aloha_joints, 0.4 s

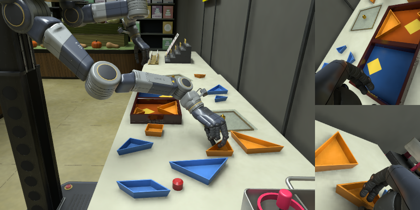R joints 11 53 -68 40 -5 -66 90, 693 -231 27, 18 -18 -97, 70 -67 26, 14, tips 15 32 124, 24 62 125, 6 61 125, -10 40 66, -21 39 59. L joints -2 96 103 104 -71 -100 -138, 372 398 197, -7 5 -100, -82 57 9, 25, tips 15 -27 124, 23 -66 126, 6 -67 125, -10 -40 66, -22 -39 59. Torso joints 629. Base. Camera 482 -941 445, -1 93 -36, 100 1 1
[-0.027, 1.682, 1.791, 1.823, -1.242, -1.742, -2.402, 0.26, 0.015, -0.027, 0.124, 0.023, -0.066, 0.126, 0.006, -0.067, 0.125, -0.010, -0.040, 0.066, -0.022, -0.039, 0.059, 0.198, 0.931, -1.181, 0.701, -0.080, -1.148, 1.579, 0.15, 0.015, 0.032, 0.124, 0.024, 0.062, 0.125, 0.006, 0.061, 0.125, -0.010, 0.040, 0.066, -0.021, 0.039, 0.059, 0.629, 0.000, 0.000, 0.000]

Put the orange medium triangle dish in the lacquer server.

[-0.027, 1.682, 1.791, 1.823, -1.242, -1.742, -2.402, 0.26, 0.015, -0.027, 0.125, 0.023, -0.066, 0.126, 0.006, -0.067, 0.125, -0.010, -0.040, 0.066, -0.021, -0.039, 0.060, 0.190, 0.929, -1.181, 0.684, -0.083, -1.136, 1.587, 0.15, 0.015, 0.031, 0.124, 0.024, 0.061, 0.125, 0.006, 0.061, 0.125, -0.010, 0.040, 0.065, -0.021, 0.039, 0.059, 0.629, 0.000, 0.000, 0.000]
